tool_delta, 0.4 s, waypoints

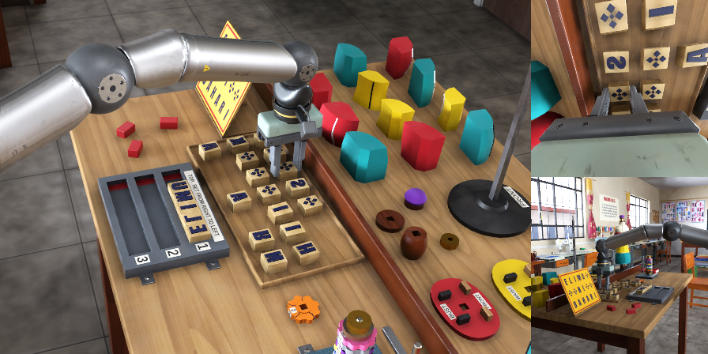R 82 835 1091, 0 100 0, -92 0 -39, 35. Base. Camera 1643, 3 62 78, 100 -5 0

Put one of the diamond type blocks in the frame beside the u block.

R499505472500500500491 B500500500
